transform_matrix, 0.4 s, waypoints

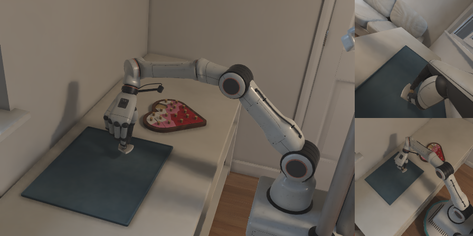R 713 30 858, 0 0 -100, -1 100 0, 0, tips 21 50 176, 23 81 178, 9 62 94, -14 58 83, -30 58 75. Base. Camera 158 1271 1775, 24 -83 -50, -95 -31 7
matrix: -1.000 -0.010 0.004 0.713 -0.010 1.000 -0.001 0.030 -0.004 -0.001 -1.000 0.858; gripper: 0.000; thumb: 0.021 0.050 0.176; index: 0.023 0.081 0.178; middle: 0.009 0.062 0.094; ring: -0.014 0.058 0.083; little: -0.030 0.058 0.075
base: 0.000 0.000 0.000

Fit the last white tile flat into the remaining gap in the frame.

matrix: -1.000 -0.001 0.001 0.713 -0.001 1.000 0.000 0.029 -0.001 0.000 -1.000 0.861; thumb: 0.022 0.056 0.175; index: 0.023 0.075 0.176; middle: 0.009 0.062 0.092; ring: -0.015 0.060 0.081; little: -0.030 0.059 0.074
